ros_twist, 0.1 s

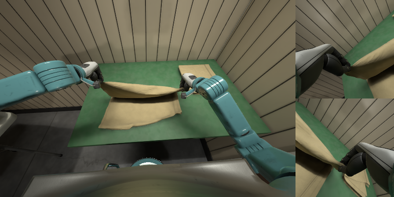R 508 -226 129, 26 0 -97, 97 3 26, 2, tips 15 30 124, 21 47 124, 5 46 125. L 515 203 209, 28 -2 -96, -96 5 -28, 0, tips 15 -36 124, 21 -47 125, 4 -45 124. Base. Head -4 54. Camera 142 -5 550, 58 -4 -81, -7 -100 0

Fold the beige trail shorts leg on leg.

right_twist: {linear: {x: -0.053, y: 0.010, z: -0.047}, angular: {x: 0.04, y: -0.11, z: 0.00}}
right_gripper: {position: 0.000}
right_thumb: {thumb_x: 0.000, thumb_y: 0.000, thumb_z: 0.000}
right_index: {index_x: 0.000, index_y: 0.000, index_z: 0.000}
right_middle: {middle_x: 0.000, middle_y: 0.000, middle_z: 0.000}
left_twist: {linear: {x: -0.097, y: 0.016, z: -0.090}, angular: {x: 0.00, y: -0.04, z: -0.12}}
left_gripper: {position: 0.000}
left_thumb: {thumb_x: 0.000, thumb_y: 0.000, thumb_z: 0.000}
left_index: {index_x: 0.000, index_y: 0.000, index_z: 0.000}
left_middle: {middle_x: 0.000, middle_y: 0.000, middle_z: 0.000}
cmd_vel: {linear: {x: 0.000, y: 0.000}, angular: {z: 0.00}}
head: {pan: 0.00, tilt: 0.00}
